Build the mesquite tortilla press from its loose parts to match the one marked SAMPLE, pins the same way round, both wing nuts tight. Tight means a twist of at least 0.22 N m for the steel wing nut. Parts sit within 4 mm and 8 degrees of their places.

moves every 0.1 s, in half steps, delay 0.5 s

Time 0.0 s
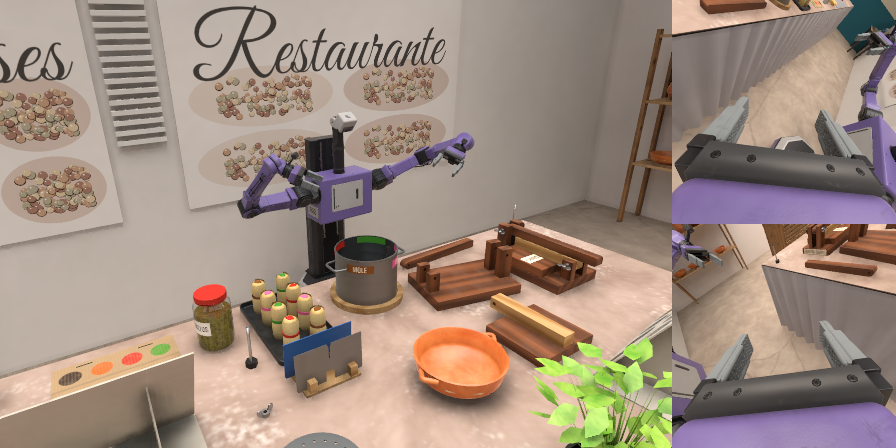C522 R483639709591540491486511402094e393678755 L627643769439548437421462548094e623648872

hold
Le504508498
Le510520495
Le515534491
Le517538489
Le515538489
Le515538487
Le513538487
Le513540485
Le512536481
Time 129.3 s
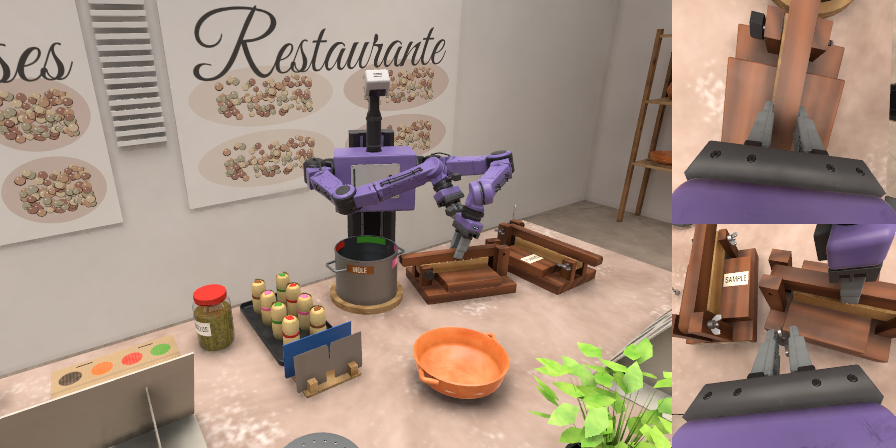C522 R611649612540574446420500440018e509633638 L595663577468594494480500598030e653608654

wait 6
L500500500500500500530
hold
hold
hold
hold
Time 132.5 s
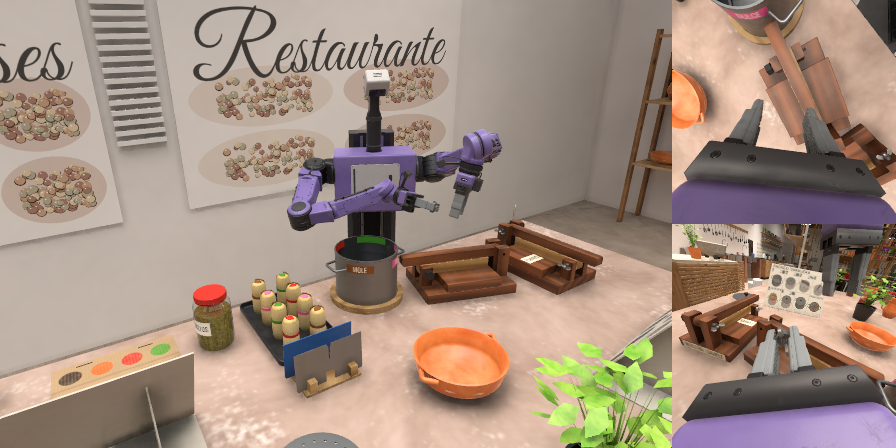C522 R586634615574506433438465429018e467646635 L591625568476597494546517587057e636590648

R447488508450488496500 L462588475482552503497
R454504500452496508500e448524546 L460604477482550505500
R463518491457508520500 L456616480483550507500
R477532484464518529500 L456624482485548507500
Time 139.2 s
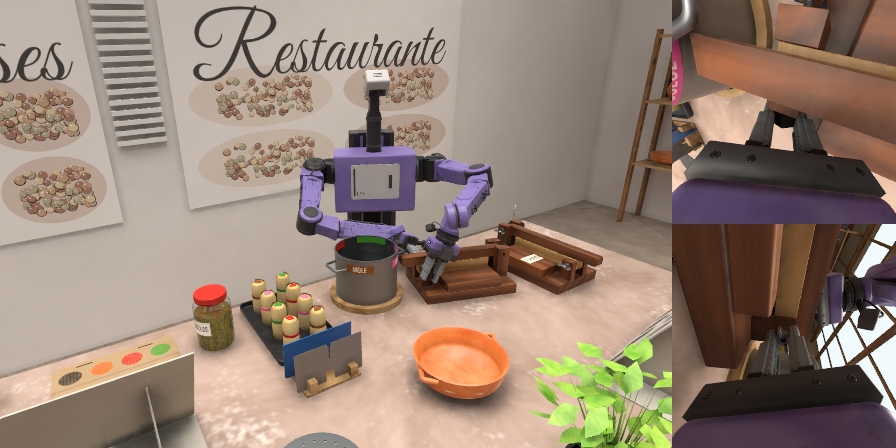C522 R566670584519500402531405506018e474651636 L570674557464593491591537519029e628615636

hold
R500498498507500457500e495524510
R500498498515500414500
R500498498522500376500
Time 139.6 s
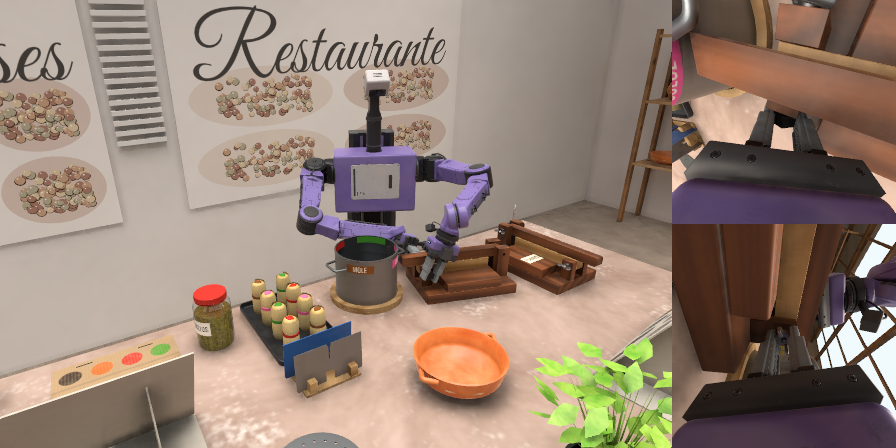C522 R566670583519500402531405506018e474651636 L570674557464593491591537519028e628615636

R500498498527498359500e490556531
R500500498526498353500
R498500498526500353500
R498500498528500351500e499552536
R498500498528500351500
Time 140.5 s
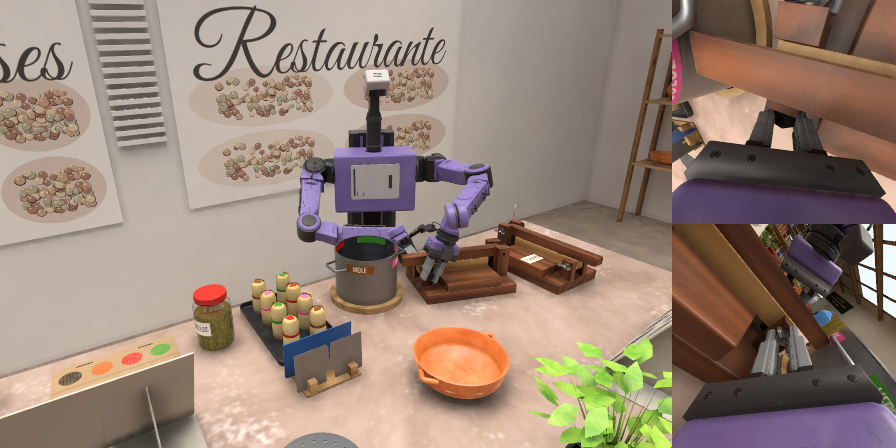C522 R567670583519500402446416490018e473662642 L570674556464593491591537519028e628615636

R500500498528500353500e509538535
R500500498530500353500
R500500498530500351500
R500500498528500357500e509532533
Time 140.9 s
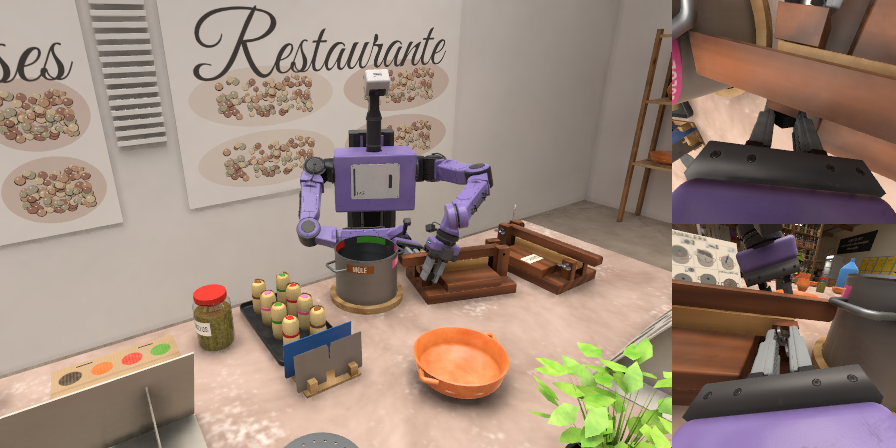C522 R566670583519500402404479482018e473668647 L570674557464593491591537519028e628615636

R500500498519500394500
R500500498509500443535
R500500498497500514500
R502500498486500573500
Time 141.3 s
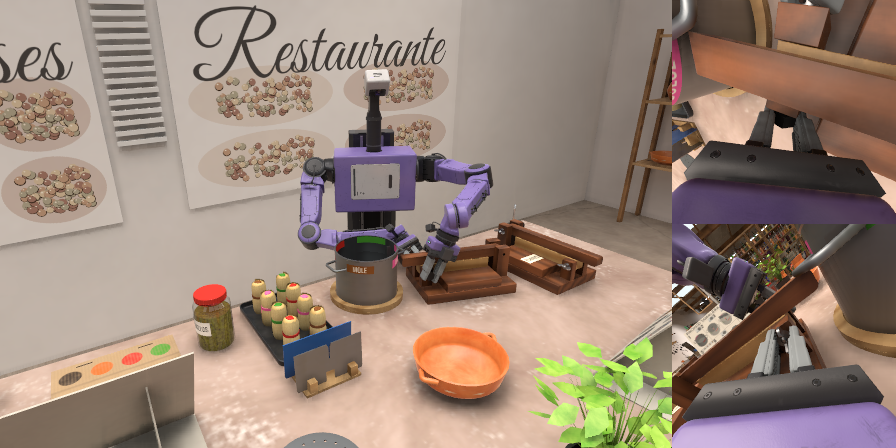C522 R566670582519500402417554484017e474674652 L570674557464593491591537519028e628615636

R500500500477500616500e492476475
R500500502473500637500
R500500500472500645500
R500500500472500647500e493466466
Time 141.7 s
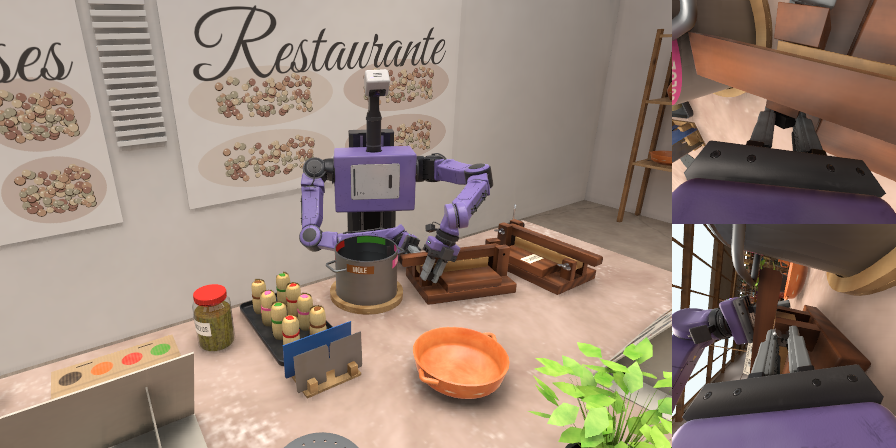C522 R566670582518500402464593493018e475678656 L570674557464593491591537519027e628615636

R500500500472500649500
R500500500472500649500
R500500500472502649500e495460468
R500500500472502649500
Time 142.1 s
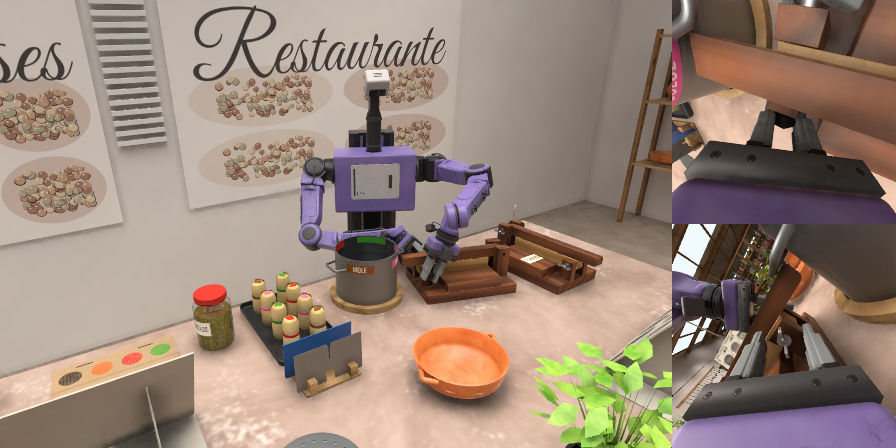C522 R566670582518499402421560485052e474674652 L570674557464593491591537519027e628615636

R500500500472502649500
R500500500472500649500e500454470
R498500498472500649500
R498500498472500649500
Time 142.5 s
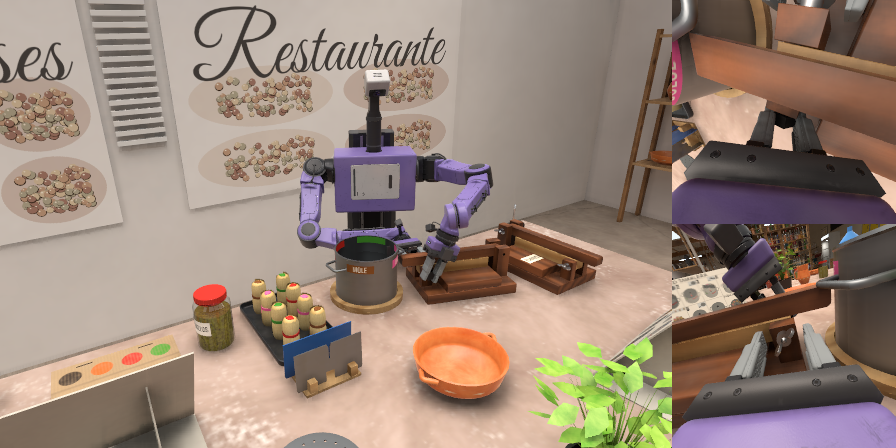C522 R567670582519499402402496481052e473670648 L570674557464593491591537519027e628615636

R498500500472502647500e506446469
R500500500473502641500
R500500500480500604500
R500500500489500563500
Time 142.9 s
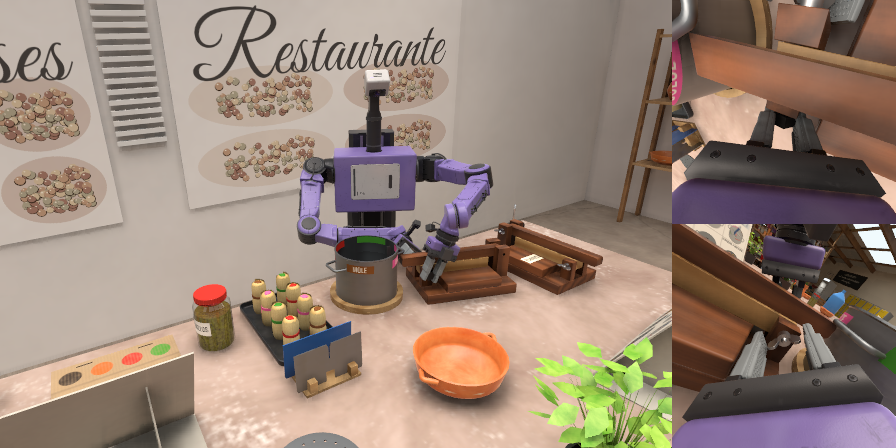C522 R567670582519499402441420490052e473661642 L570674557464593491591537519027e628615636

R500500500
R500500500499500510460
R500500500500500504460
R500500500500500500460
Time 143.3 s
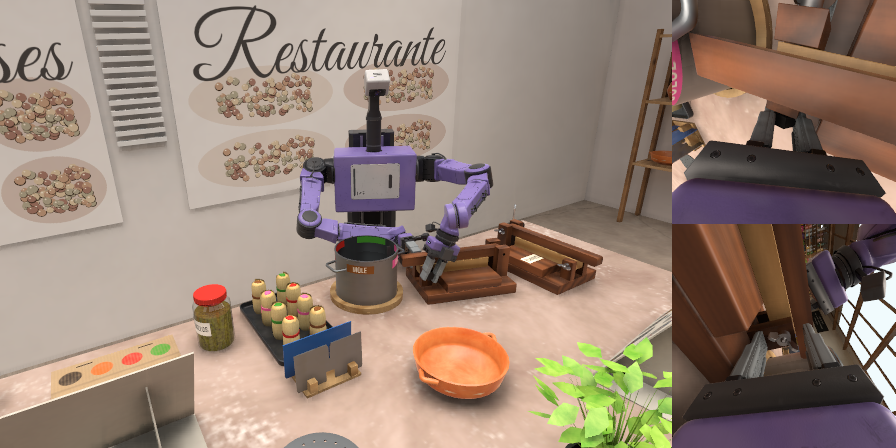C522 R566670582519499402504400502052e474655638 L570674557464593491591537519027e628615636

R500500500500500500483
R500500500501500492500
R500500500509500457500e497524510
R500500500517500414500
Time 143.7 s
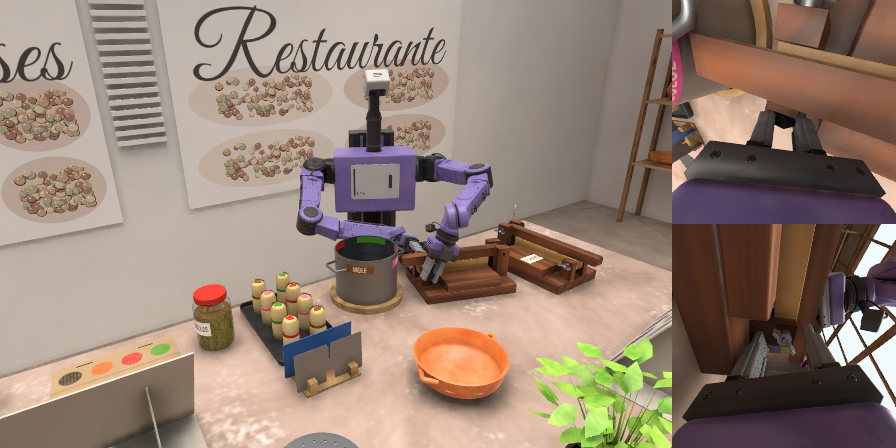C522 R566670582519499402531405507044e474652636 L570674557464593491591537519027e628615636

R500500500522500380500
R500500500525500364500e494556531
R500498500526500357500
R500498500528500353500e495556537
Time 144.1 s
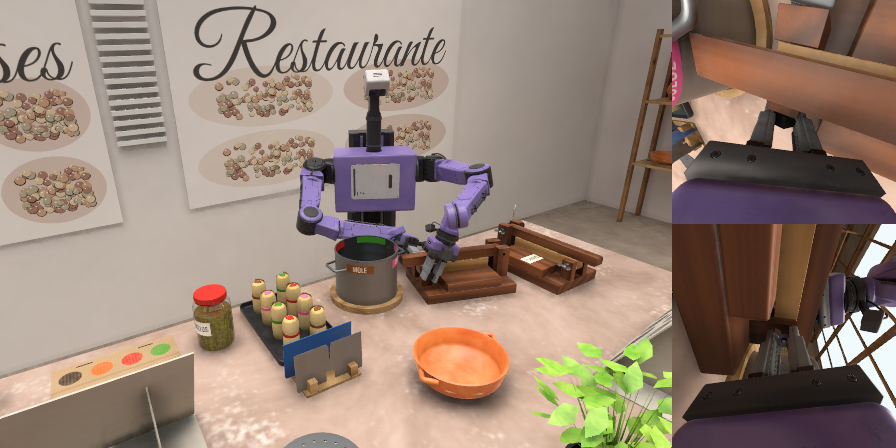C522 R566670582519499402529405506017e474652636 L570674557464593491591537519027e628615636

R500498500528498351500
R500498500526500351500
R500500500526500351500e501546534
R500500500526500351500
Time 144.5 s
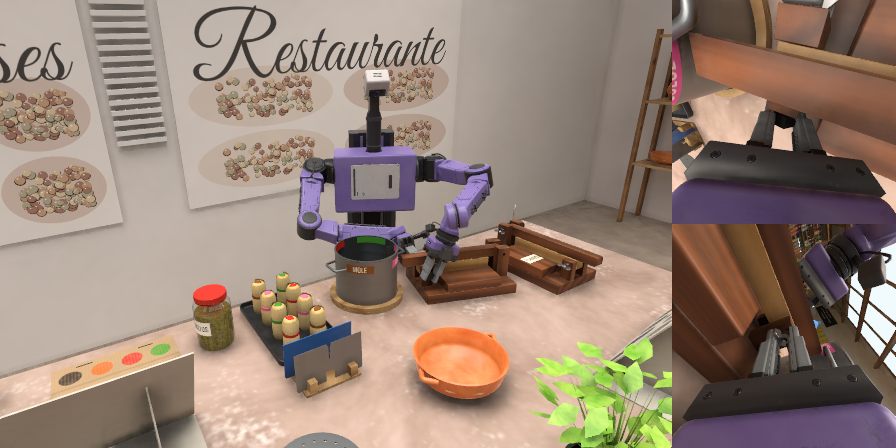C522 R567670582518500402463407493017e473660641 L570674557464593491591537519027e628615636

R500500500528500351500e505544536
R500498500528500351500
R498498500528500351500e507540538
R498500500528500351500
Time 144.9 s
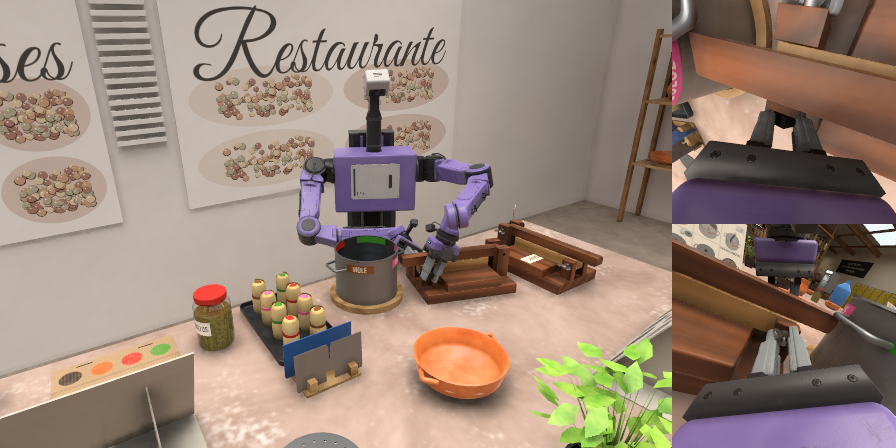C522 R567670582518500402410461483017e473667646 L570674557464593491591537519027e628615636

R500500500528500351500
R500500500527500359500e509530533
R500500500519500394500
R500500500509500443535
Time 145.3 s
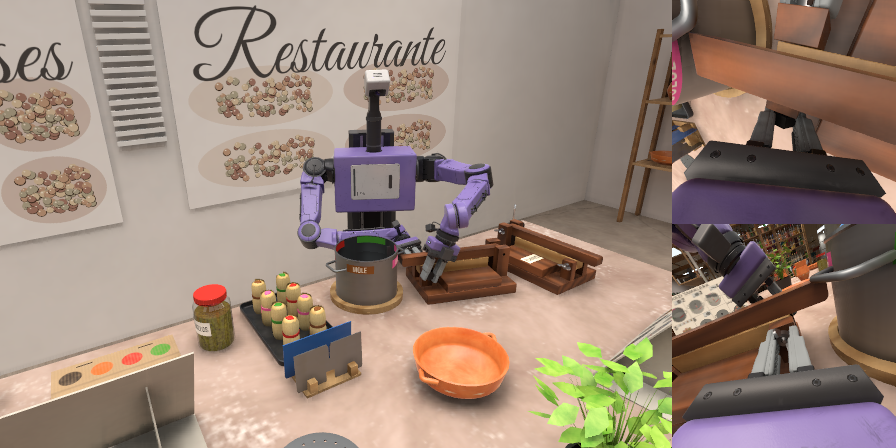C522 R567670582518500402409537483017e474673651 L570674557464593491591537519027e628615636

R498500500495500514500
R498500500484500574500e493486485
R500500500477500616500
R500500500475500636500
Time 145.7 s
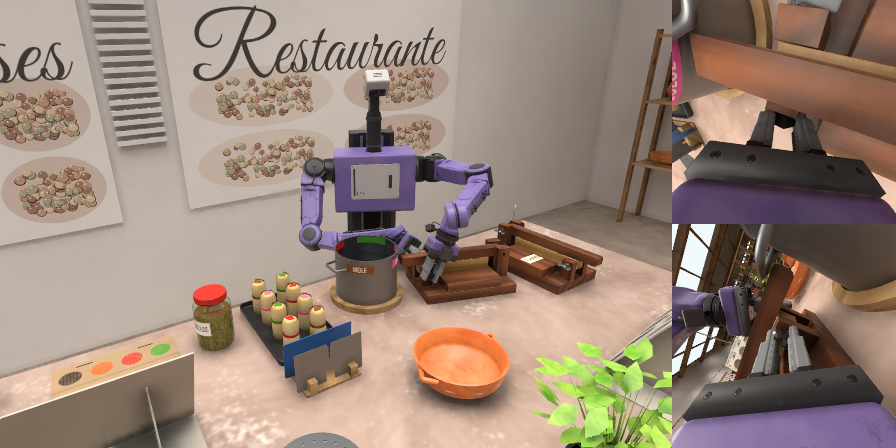C522 R567670582519501402451587491017e475677655 L570674557464593491591537519027e628615636

R500500498474500645500e491468467
R500500498472500647500
R500500500472500649500
R500500500470500649500e495462468
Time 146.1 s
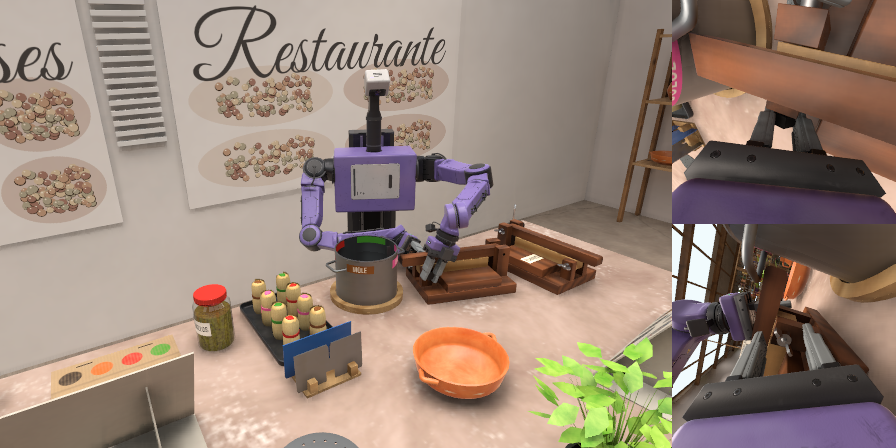C522 R566670582519500402448585490052e475678655 L570674557464593491591537519027e628615636

R498500500472502649500
R498500500472502649500
R500500498472502647500e499456468
R500500498472500647500
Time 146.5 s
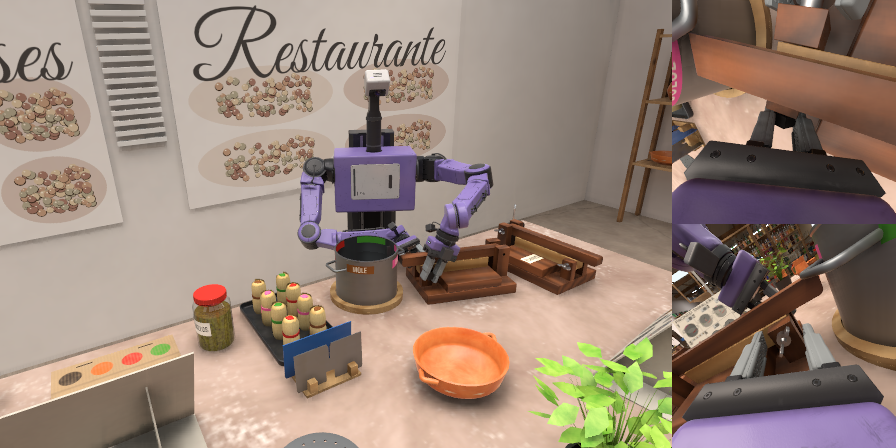C522 R567670582519500402403515481052e473672649 L570674557464593491591537519027e628615636

R500500498472500647500e500454470
R500500500472500649500
R498500498472502649500
R500500500474502643500e508446471
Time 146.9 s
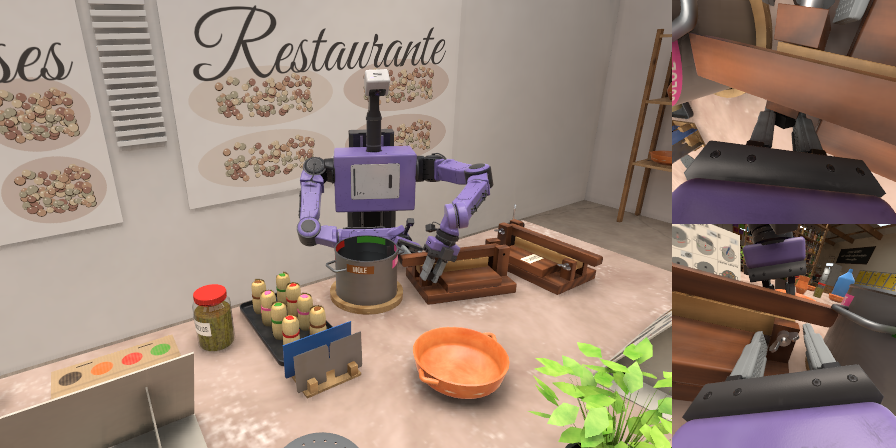C522 R566670582518499402415449485052e473667646 L570674557464593491591537519027e628615636

R500500500481500606500
R500500500489500563500
R500500500
R500500500499500510460
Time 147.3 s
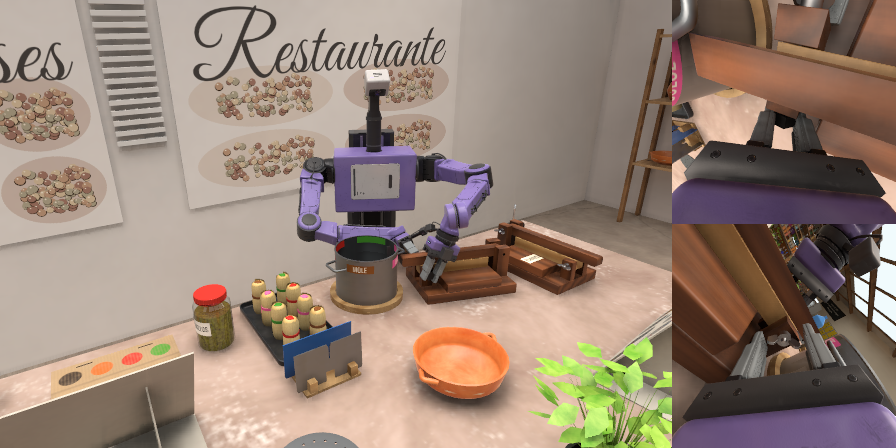C522 R567670582519499402485401498052e473657639 L570674557464593491591537519027e628615636

R500500500500500502460
R500500500500500500468
R500500500500500500500
hold
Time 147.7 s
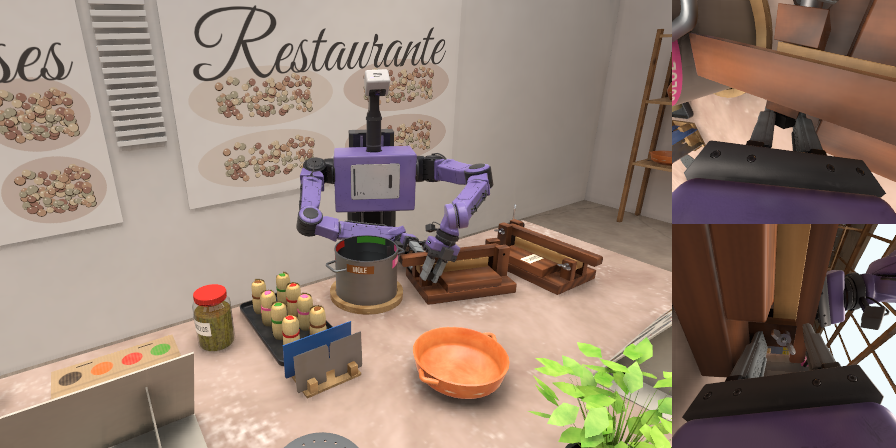C522 R566670582519499402530405507052e474652637 L570674557464593491591537519027e628615636

hold
R500500500509500457500
R500500500517500414500e493538519
R500500500524500378500
R500500500527500361500
R500500500526500355500e495554533
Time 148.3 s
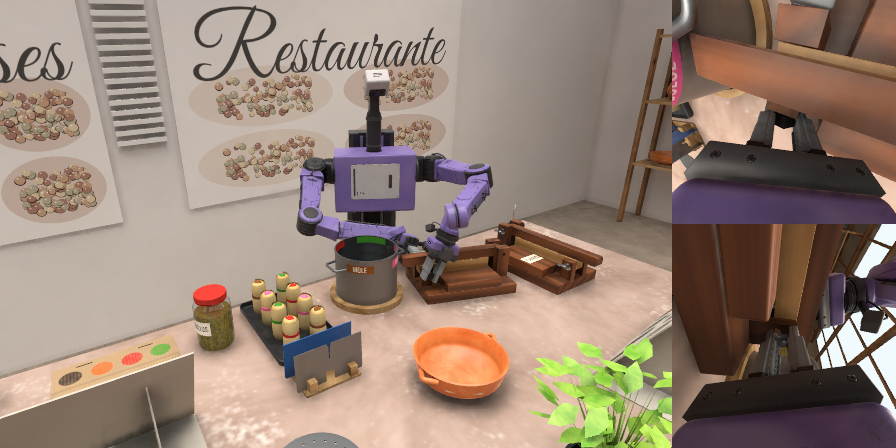C522 R566670582519500402531405506017e474652637 L570674557464593491591537519027e628615636

R500500500526500353500
R500500500526500351500e497552536
R500498500526498351500
R498498500528498351500e499548536
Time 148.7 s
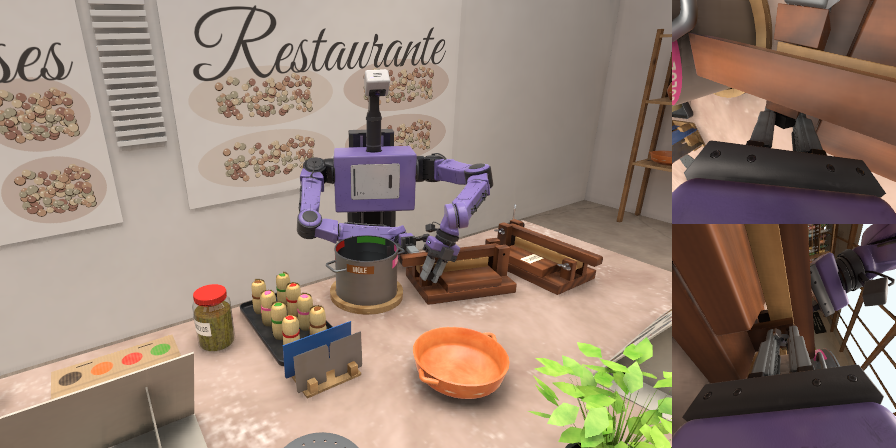C522 R567670582519500402491400498017e473656639 L570674557464593491591537519027e628615636

R498498500528500351500
R498500500528500351500
R500500500528500351500e507540536
R500500500528500351500
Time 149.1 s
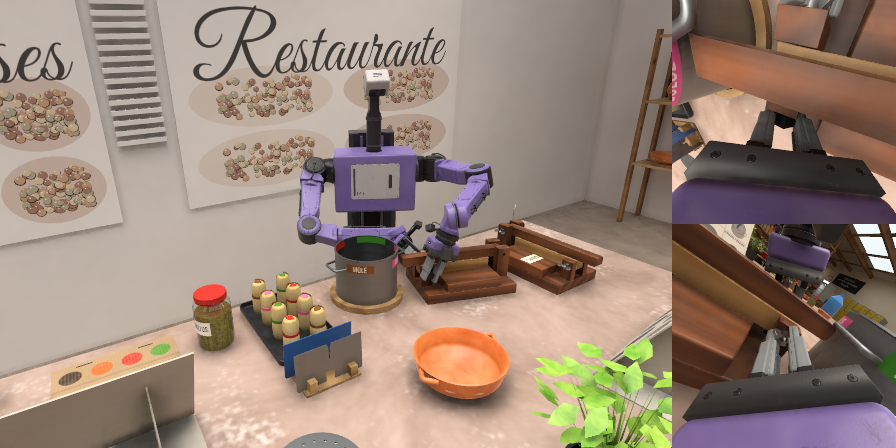C522 R567670582518500402425435486017e473664643 L570674557464593491591537518027e628615636

R500500500528500351500
R500500500528500351500e509534535
R500500500526500357500
R500500500519500394500
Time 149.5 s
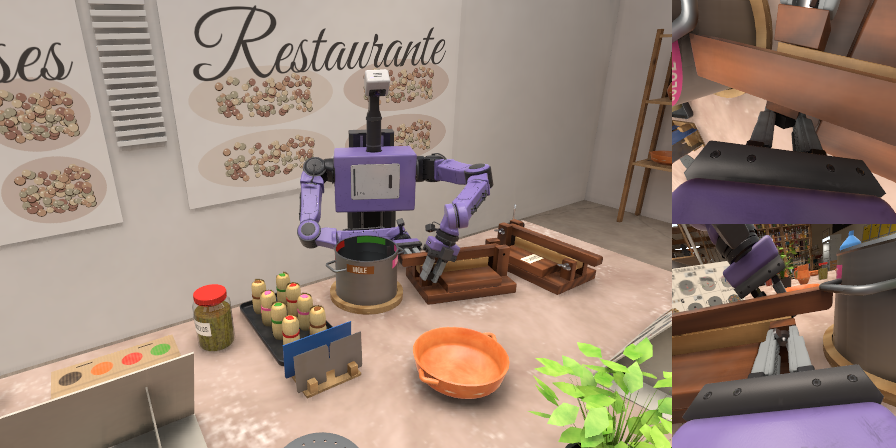C522 R566670582519500402403518482017e473672650 L570674557464593491591537519027e628615636

R500500500509500443535
R498500500497500514500
R498500500486500573500e493488485
R498500498477500616500
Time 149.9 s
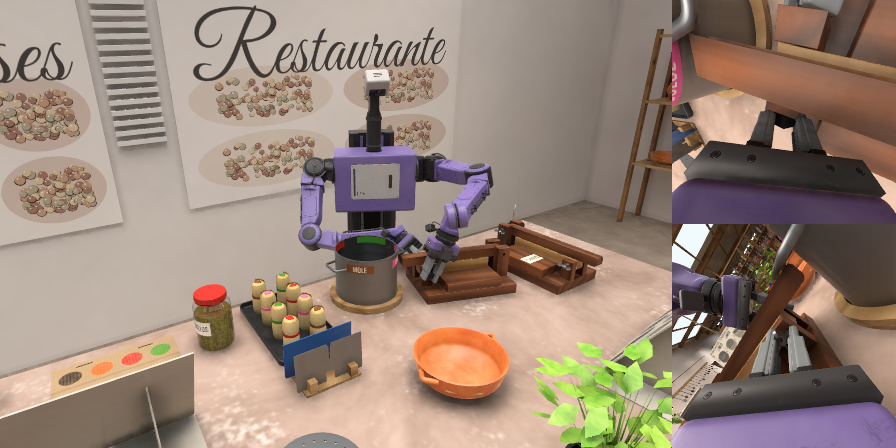C522 R567670582519500402437576488017e474676653 L570674557464593491591537519027e628615636

R500500498473500637500e492474473
R500500498472500645500
R500502500472500647500
R500502500472500649500e493464466
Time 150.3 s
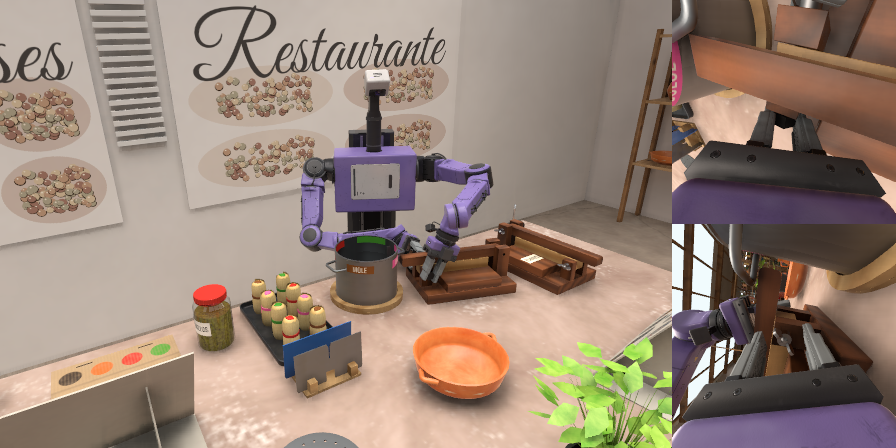C522 R567670582519500402460591493052e475678656 L570674557464593491591537518027e628615636

R500500500472500649500
R500500498472502649500
R500500498472502649500e497458468
R500500498472502649500
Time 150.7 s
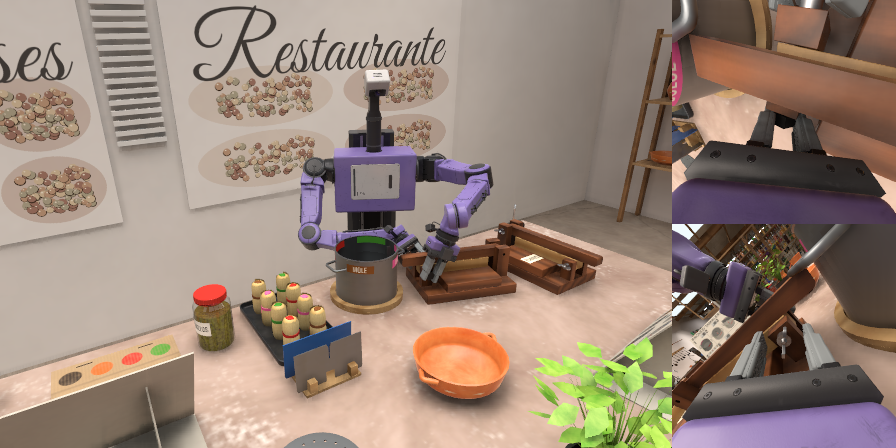C522 R566670582519500402411543483052e474675652 L570674557464593491591537518027e628615636

R500500500472500647500
R500500500472500647500e500452470
R500500500472500649500
R498500498472500649500e504450472
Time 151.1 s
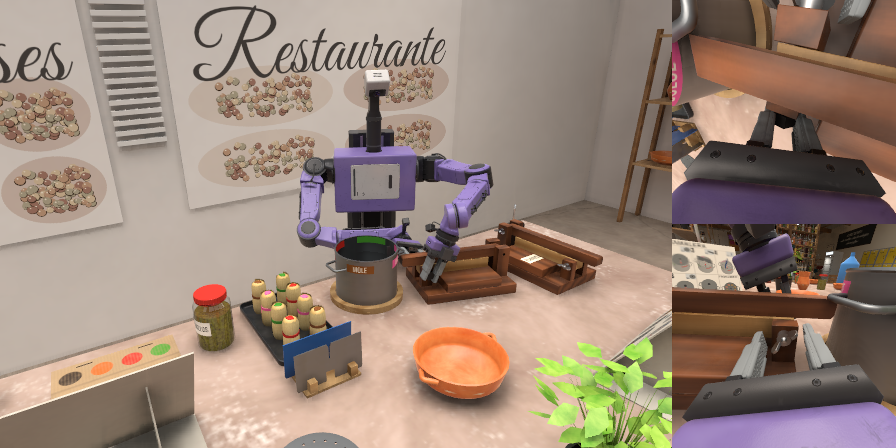C522 R567670582519499402407467483052e473669647 L570674557464593491591537518027e628615636

R500500498473500641500
R500500498481500606500
hold
hold
